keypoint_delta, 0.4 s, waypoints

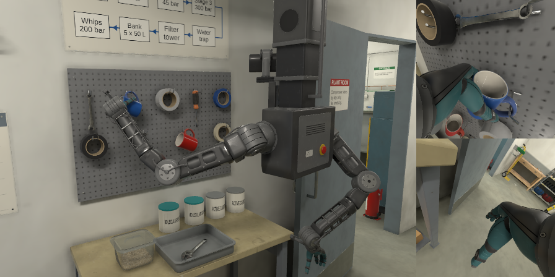R 493 849 1347, -6 100 0, 71 4 71, 96, tips 15 -12 123, 21 106 124, 4 106 125, -13 107 122. L -378 76 1459, 36 -27 89, 58 -68 -44, 85, tips 15 3 125, 21 -97 125, 4 -98 126, -13 -95 122. Base. Camera 1601, 0 16 99, 100 1 0

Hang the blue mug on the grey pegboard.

R500500499 L499499499506495496494510504t500509499i500491500m500491500r500489500 B500500500
